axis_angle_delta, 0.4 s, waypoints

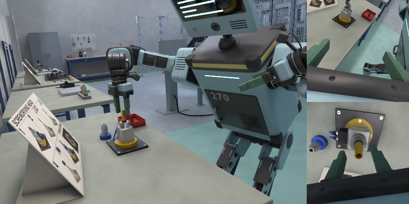R 512 -252 158, -1 0 -100, -16 99 0, 50. L 329 224 296, 15 -89 -42, -97 -21 9, 110. Base. Camera 1000 614 432, -59 -77 -24, -78 62 -7

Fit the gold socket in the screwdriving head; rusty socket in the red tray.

right position: 1.1 -5.9 4.6; rotation: 0.00 -0.07 -1.00 5.1; gripper: 5.5
left position: 0.0 0.0 0.0
base: 0.0 0.0 0.0
